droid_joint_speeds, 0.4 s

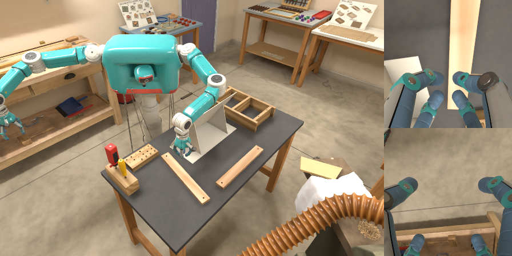R joints 41 87 -56 63 -81 76 -98, 393 -683 153, -2 -1 -100, -12 -99 1, 91, tips 0 -53 124, 53 0 123, 0 52 123, -53 0 123. L joints 72 44 -75 74 -95 80 35, 545 244 129, -1 1 -100, 99 -14 -1, 20, tips 0 17 124, 16 0 123, 0 -16 123, -16 0 123. Torso joints 495. Base. Camera 1399 273 1033, -76 1 -65, 1 100 1

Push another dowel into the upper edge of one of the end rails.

[0.00, 0.00, 0.00, 0.00, 0.00, 0.00, 0.00, 0.27, 0.000, 0.000, 0.000, 0.000, 0.000, 0.000, 0.000, 0.000, 0.000, 0.000, 0.000, 0.000, 0.14, -0.57, -0.06, -0.04, -0.12, 0.04, 0.75, 0.84, 0.000, 0.000, 0.000, 0.000, 0.000, 0.000, 0.000, 0.000, 0.000, 0.000, 0.000, 0.000, 0.000, 0.000, 0.000, 0.000]
